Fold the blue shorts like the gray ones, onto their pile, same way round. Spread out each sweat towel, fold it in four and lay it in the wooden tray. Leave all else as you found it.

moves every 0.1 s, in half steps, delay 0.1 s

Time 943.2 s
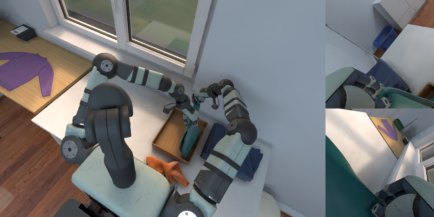C553 R555691405504600506414500550000t515542600i519550606m504548605r489542602e567624322 L540688368500600500414500550001t516463602i518448606m506452605r489456603e455611377

R476530513 L467536516e483520523
R477534511 L469542514e486520520
R477536511 L469542514e489520517
R476536510 L467542513e489522517
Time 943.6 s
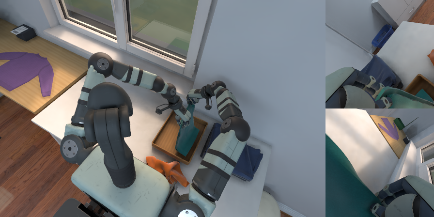C553 R549697408504600506414500550000t515542600i519550606m504548605r489542602e564628326 L533696372500600500414500550001t516463602i518448606m506452605r489456603e450614381

R475536511 L469538514
R473534513 L469538514
R473536513 L469540514
R473536513 L470540513
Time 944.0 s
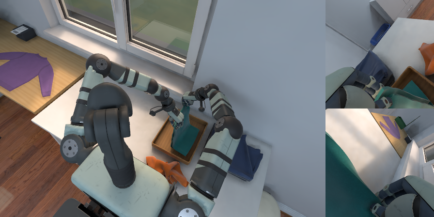C553 R544705412504600506414500550000t515542600i519550606m504548605r489542602e562633329 L527705376500600500413500550001t516463602i518448606m506452605r489456603e446618384

R475536514 L469540514
R475534511 L472536511
R477530509 L476532510
R483522509 L482524507r501502499
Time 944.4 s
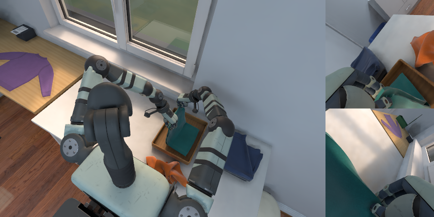C553 R538714415504600506413500550000t515542600i519550606m504548605r489542602e558639333 L521713379501600500413501550001t516463602i518448606m506452605r489456603e444622387

R487518504 L487518504
L492508500
L497502497
R501498496
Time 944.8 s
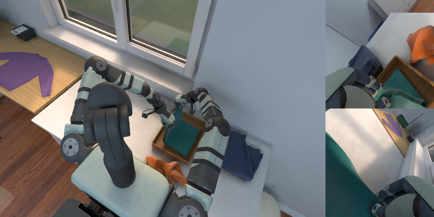C553 R536717416504600506414500550000t515542600i519550606m504548605r489542602e556643335 L518716381501600500413501550001t516463602i518448606m506452605r489456603e442624389

hold
hold
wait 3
R506500494 L504500493501502501500
R510504490501500501500 L508504489
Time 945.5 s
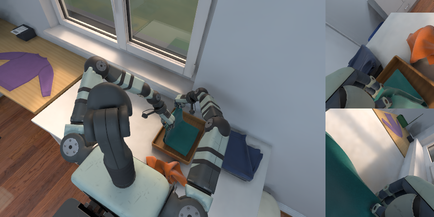C553 R536717416504600506414500550000t515542600i519550606m504548605r489542602e556643335 L518716381501600500413500550001t516463602i518448606m506452605r489456603e442624389

R516510484 L514510486501500504500
R521514482501500504500 L520514483
R524516479503500506500e530516487 L523516480503500506500
R528518477503500506500e533518484 L525518480504500504500
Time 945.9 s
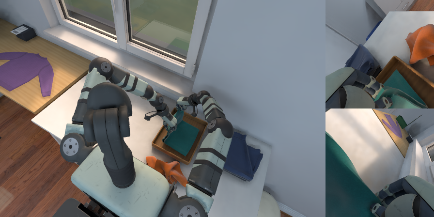C553 R540720414502600507414498550000t515542600i519550606m504548605r489542602e559643334 L522719378498600501414498551001t516463602i518448606m506452605r489456603e447625388

R528518477503500506500 L527520479504500504500
R527520479503500506500 L525520480503500506500
R525520480503500506500 L525518483504500507500
R527520482504500507500 L525520483504500507500
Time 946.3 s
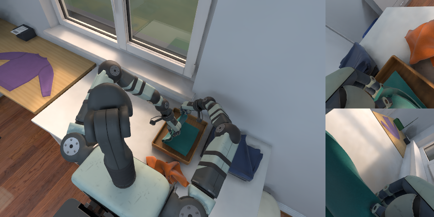C553 R545724410497600509414493550000t515542600i519550606m504548605r489542602e565646331 L527724375494600503414493551001t516464602i518448606m506452605r490456603e455627387

R525520483504500507500 L525520483504500507500
R524522482504500507500 L525520483504500507500
R524522482504500507500 L525520483506500506500
R524524482504500507500 L523522483506498506500
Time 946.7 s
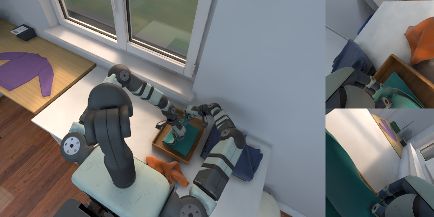C553 R551729406492599512414487550000t515542600i519550606m504548605r489542602e571650328 L532728372489599506415487551001t516464602i518448606m506452605r490457603e464630385

R524522482504500507500 L521524484504498507500
R523522483504500507500 L521524484504500507500
R521524484504500507500 L521526484506500508500m498513493
R521526484504500507500 L520526486506500508500
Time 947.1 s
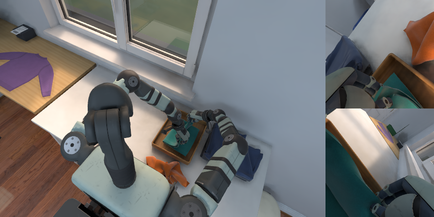C553 R556734403487598515415481549000t515542600i519550606m504548605r489542602e575656325 L537734369483598509415481550001t516464602i518448606m506452605r490457602e472633381

R521526484504500507500 L520526486506500506500i498530485
R520526483504500507500 L520528486506500506500t504465476m501513493
R518526484504500507500 L518526487504500507500
R518526484504500507500 L518526487504500507500t504464475r500502500
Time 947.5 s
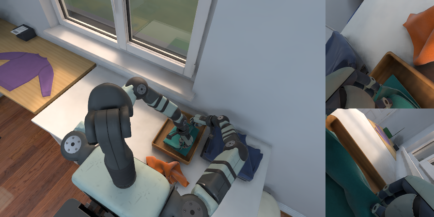C553 R561740401482597518416475549000t515542600i519550606m504548605r489542602e577663322 L542740366478597513416475549001t515464603i517449606m502453605r490457602e481637377

R517524486504500504500 L517526489504500504500i498531484m502513493
R516522487504500504500 L514522489503500503500
R510516490m500487493 L508516492503500503500
R506512492500500503500 L506512494503500503500t504463474
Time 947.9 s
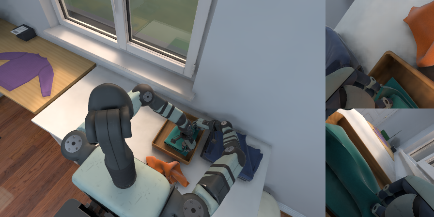C553 R565746398478595521417470548000t515542600i519550606m505548605r489542602e578672320 L546745364475596515417470548001t516465603i518449607m503453605r490458603e487643373

L501506496
hold
hold
hold
R497498497
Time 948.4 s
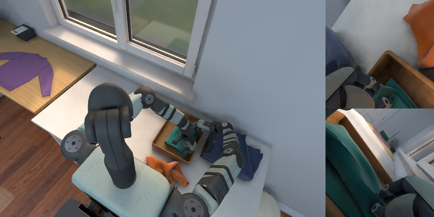C553 R566747398477595521418469548000t516542600i520550606m506548605r489542602e578675319 L547747363474595516418469548001t516465603i518449607m503453605r490458603e488644371

hold
R496498499
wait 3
Rt502525483i496475488m498488494 L497500500499500499500t503466478i498529486m501512494
R496496499500500497500t499512494i497484493m498493496r500503500 Lt500479490i498519492m501507497r500498500
R496496499499500496500t497493502i498496498m498500499r500507500 L499500499497500497500t498500499i499505497m501499499r500492500
R497496497497500494500t497488504i498499499m498501500 L499498499497500494500t498504501i501504498m502499500r500494500e490508513
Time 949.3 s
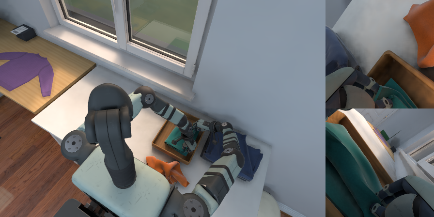C553 R566746398478595521417471548000t516541600i519550606m505548605r489543602e578674320 L547747363474595515418470548001t514465603i515449607m502453605r490458603e488644372

R497498497496500493500t497482504i498502499m499505500r500508500 L500498497496500493500t498508502i503501499m501496500r500491499e490508513
R497496497496500493500t497485504i498499499m499503500r500504500 L500498497496500493500t497506501i502502499m501498500r500497500e490510513
R497494497494500489500t497485502i499504499m499506500r500505500 L501498496494500489500t497507500i502498499m501494499r500495500
R500492497492500486500t498491501i500502500m500502500r500502500 L503496497493500484500t498503500i502500500m500499500r500499500
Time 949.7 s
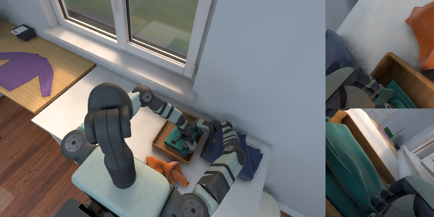C553 R566747397483597518416476549014t513525605i517551605m503552605r489551602e578671321 L547747363479597512416476549011t513473605i518450605m503449605r489449602e486645374

R499488499492500486500t500496500i500506500m500505500r500505500 L501490499492500486500t499505500i500496500m500497500r500496500
R497484497493500487500t501503499i501502500m500502500r500503500 L500484497492500486500t500501500
R499474496494500489500t501501499i501505500m500505500r500505500 L501474496493500487500t501503500i499494500m500495500r500494500
R497466497496500490500t501501499i500502500m500502500r500502500 L501466496494500492500t501499500i499498500m500499500r500499500
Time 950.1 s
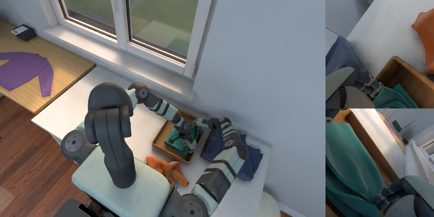C553 R567744397493599512414488550023t512521605i517556605m503556605r489556602e577663323 L548745362490599506414488550018t512477605i518447605m504446605r489446602e482646378

R497464497496500493500t500496500i500505500m500505500r500505500 L499464499497500494500t501503500i500496500m500496500r500496500
R496466499t500498500i500502500m500502500r500502500 L497466500499500496500t500501500i500499500m500499500r500499500
R496468499497500497500t500495500i500505500m500505500r500505500 L497468500t500504500i500496500m500495500r500496500
R496468499t500498500i500502500m500502500r500502500 L497468500499500499500t500501500i500499500m500499500r500499500
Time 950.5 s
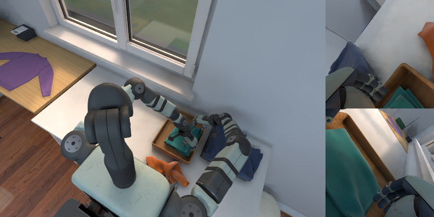C553 R567737397497599510414492550029t512519604i518560605m503560605r489560602e577654323 L549737362494600504414493551023t512479605i518443605m504443605r489442602e478642380

R494468500500500497500t500495500i500505500m500505500r500505500 L496470499497500497500t500504500i500496500m500496500r500496500
R494472500500500497500t500498500i500501500m500501500r500502500 L496474499t500501500i500499500m500499500r500499500
R494478500t500496500i500503500m500503500r500504500 L497480500t500504500i500496500m500496500r500496500
R496484501499500499500 L497484500t500506500i500494500m500494500r500494500
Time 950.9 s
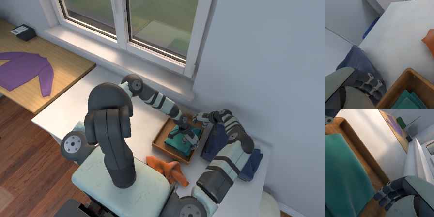C553 R566731397499600509414494550036t512515604i518564605m503564605r489564602e576648323 L549732362495600503414494551029t512481605i518440605m503440605r489439602e476638381

R496492499 Lm500495500
hold
L497498500r500499500
R499498499
hold
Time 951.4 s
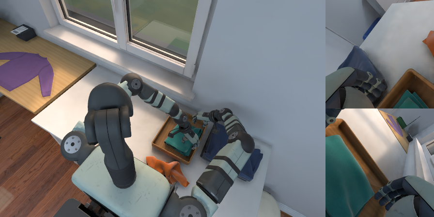C553 R566730397499600508414495550040t512513604i518565605m503565605r489566602e576647323 L549730362495600503414494551040t512487605i518434605m503434605r489434602e475636381

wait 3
L496500499
hold
hold
L497498500
hold
R496494499 L497494500
R496482499e503494500 L499482499e497492506
R497466497e503476500 L499468499e499476504
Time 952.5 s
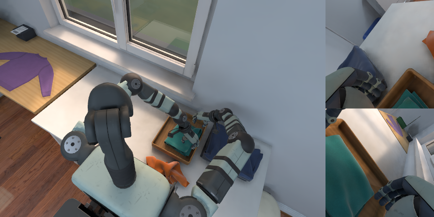C553 R566730397499600508414495550040t512513604i518565605m503565605r489566602e576647323 L548730362495600503414494551040t512487605i518434605m503434605r489434602e475636381

R497452497e500464500 L497454500e499460501
R497446497e499460501 L497448497e499454499
R499452499e499464501 L497452497e500458500
R499454499e499466504 L497456500e500460500
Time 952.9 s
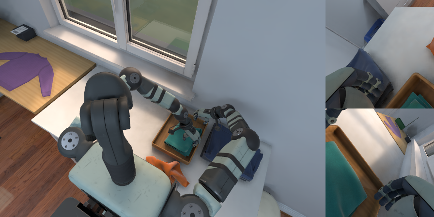C553 R566720397499600508414495550040t512513604i518565605m503565605r489566602e576638322 L548721362495600503414494551040t512487605i518434605m503434605r489434602e474628381

R499458499e499468504 L497458500e501464501
R496458499e499466504 L499458499e501462501
R496458499e499466504 L499456499e501460501
R497462497e497468506 L499462499e503464500
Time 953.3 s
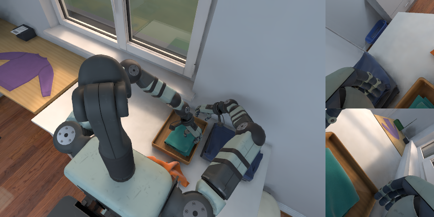C553 R566711398499600508414495550040t512513604i518565605m503565605r489566602e577629322 L548712362495600503414494551040t512487605i518434605m503434605r489434602e474619381

R497474497e497482506 L497476497e504476501
Le501492501
L497498500
hold
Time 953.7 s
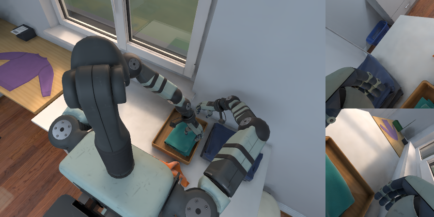C553 R566706397499600508414495550040t512513604i518565605m503565605r489566602e576623323 L548706362495600503414494551040t512487605i518434605m503434605r489434602e475613381

hold
hold
B498501500
B489505500
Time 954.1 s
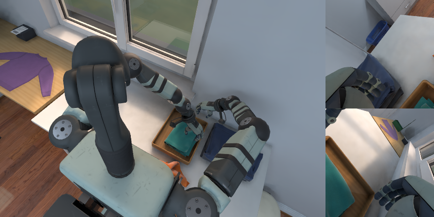C553 R566706398499600508414495550040t512513604i518565605m503565605r489566602e576623323 L548706362495600503414494551040t512487605i518434605m503434605r489434602e475613381

B475510499
L492496494500500497500 B462516499
L487492490 B453521499
B448523499
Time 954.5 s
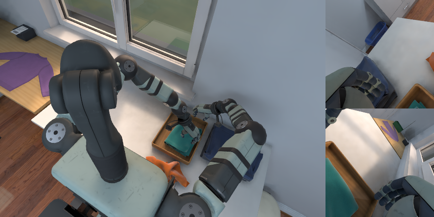C553 R559707392499600508414495551040t512513604i518565605m503565605r489566602e569622316 L542707357495600502414494551040t512487605i518434605m503434605r489434602e466613375

B449521499
B456518499
B467514499
B482508500
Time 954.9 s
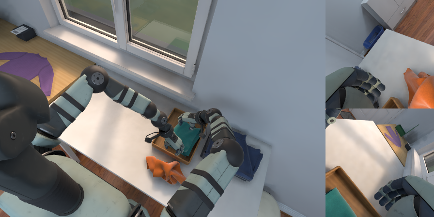C553 R539705376500600509414495551040t512513604i518565605m503565605r489566602e550623302 L521706341496600503414495551040t512487605i518434605m503434605r489434602e448613362

hold
hold
hold
hold
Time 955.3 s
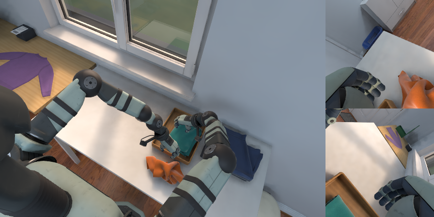C553 R536706375499600508414495551040t512513604i518565605m503565605r489566602e546624300 L518707340496600502414495551040t512487605i518434605m503434605r489434602e444614359

hold
hold
hold
hold
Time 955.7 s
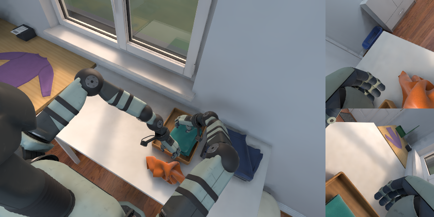C553 R536706374499600509414495551040t512513604i518565605m503565605r489566602e546623299 L518706339496600503414495551040t512487605i518434605m503434605r489434602e444613359

hold
hold
R504496493500506500500 L497500497500496500500
R513496484500512500500 L497500500501490499500i500501500
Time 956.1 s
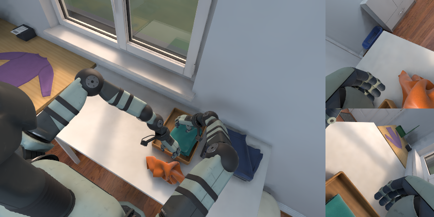C553 R536706375499600508414495551040t512513604i518565605m503565605r489566602e546623299 L518707339496600502414495551040t512487605i518434605m503434605r489434602e444613359

R523496480500518500500 L499502501500484497500
R531498477500524500500 L501506501500480497500t500499500m500501500r500501500
R535498473500528500500 L503510503499476499500
R538496470500530500500 L504510504499474499500
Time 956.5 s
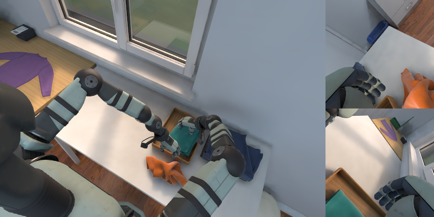C553 R541706371500600508421495561040t512513604i518565605m503565605r489566602e549620295 L518707340497600502409496542040t512487605i518435605m503434605r489434602e444614359

R538496470500532500500 L501508504500472497500i500501500r500501500
R537496469500534500500 L500508503500472497500t500499500m500501500r500501500
R533496470501532499500 L500510503500474497500
R530498473500532500500 L501512504500474497500i500501500r500501500
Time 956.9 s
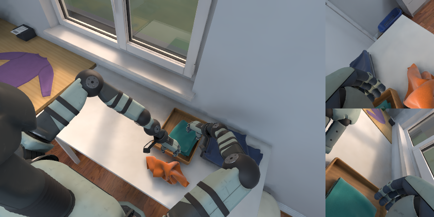C553 R550705365502600508438495578040t512513604i518565605m503565605r489566602e554616287 L520710341498600501403497522038t512486605i518435605m503435605r489435602e444615360

R528498475500532500500 L500512503500472497500
R525496475500532500500 L500512503500472497500t500499500i500501500m500501500r500501500
R523496475501532501500 L500512503500474497500
R520496477503530506500 L500510503501478499500
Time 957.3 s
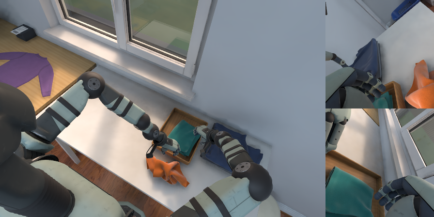C553 R557705360503600508459494591040t512513604i518565605m503565605r489566602e558613281 L520713342499600500400499502037t512486605i518436605m503436605r489436602e445618360

R518498476503526514500 L500510500501484499500
R518498476506522520500 L500512500500488500500t500499500r500501500
R518498473507520521500 L501514501500490500500i500501500
R517498472506520523500 L500514503500492500500i499500500
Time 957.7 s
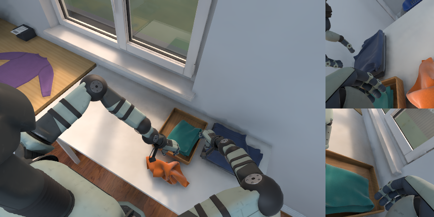C553 R562705355496599510479489597040t512513604i518565605m503565605r489566602e561613273 L521715342500600500401500489036t512485605i518437605m503437605r489436602e447620359

R513498470507520524500 L499514501500492500500i500501500
R508498469507520524500e518524453 L499514501501492499500
R508496466507522524500e517526449 L499514501501490499500e504522501
R507496465507522524500e514522449 L500514503500490500500t500499500
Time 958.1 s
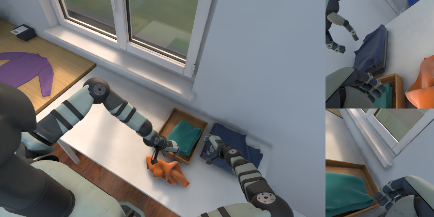C553 R565705349480597517496482598040t512513604i518565605m503565605r489566602e566618263 L522719343500600500402500482035t512484605i518437605m503437605r489437602e448623358

R506498463507520524500e511522452 L499516501500492500500m500501500
R504498465507520521500e510526453 L500516500500492500500
R500500463507520521500e507526450 L500516500500490500500
R499498462507520524500e504522453 L500516500501492499500r500501500
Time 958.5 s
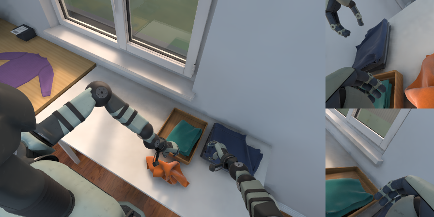C553 R566704342467591526515478596040t512513604i518565605m503565605r489566602e568622251 L522722343500600500403500476034t513484605i518438605m504438605r489437602e449627358

R497498460507520524500 L499516501501492499500
R496498462507522524500 L499516501500490500500
R494500460506522523500 L499516501500490500500
R491500460506520523500 L499516499500492500500t500499500i500501500
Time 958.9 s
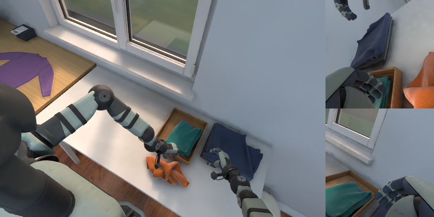C553 R566704334457582537534477591040t512513604i518565605m503565605r489566602e569627240 L523726344500600500405500469033t513484605i518438605m504438605r489438602e451630357

R489498463507518521500 L497518500500492500500
R487498467507516518500 L499516501
R489498477506514514500 L497510500501496499500
R491498483503510511500 L497508500500496500500
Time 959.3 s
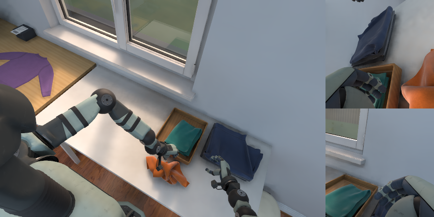C553 R565704326450573547550480584040t512513604i518565605m503565605r489566602e567631229 L523730344500600500407500464032t513483605i518438605m504438605r490438602e452633356

R493498490 L497504500500496500500
hold
R497498500500500500500
hold
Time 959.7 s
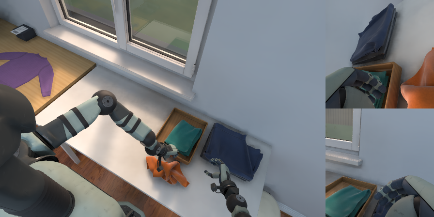C553 R564704324449570550555482582040t512513604i518565605m503565605r489566602e566632225 L523731344500600500408500461032t513483605i518438605m504438605r489438602e453634355

Lm500501500
L497506497
L497514497r500501500
L497526500
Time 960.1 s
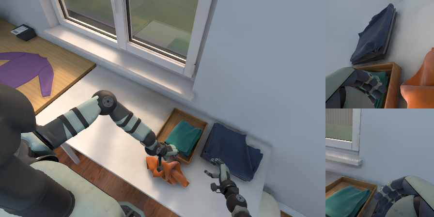C553 R564704324449570550555482582040t512513604i518565605m503565605r489566602e567632226 L523732344500600500408500461032t513483605i518438605m504438605r490438602e453635355

L497534500t500499500i500501500
L497538497
L497542497
L497544497
